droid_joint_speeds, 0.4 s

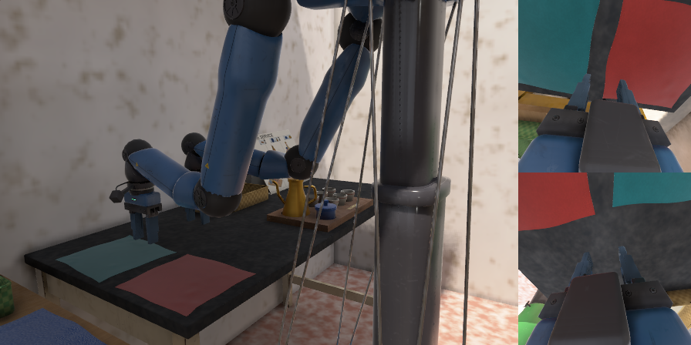R joints -21 19 86 0 -104 -69, 523 -44 895, 1 1 -100, 100 1 1, 50. L joints -8 15 92 0 -107 -82, 523 151 896, 1 -1 -100, -100 0 -1, 50. Torso joints 737. Base. Camera -350 798 1255, 59 -79 -18, -80 -60 -3

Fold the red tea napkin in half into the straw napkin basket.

[-0.25, -0.25, 0.21, 0.00, 0.03, 0.25, 0.47, 0.14, -0.38, 0.36, 0.00, 0.02, -0.14, 0.47, 0.000, 0.000, 0.000, 0.000]
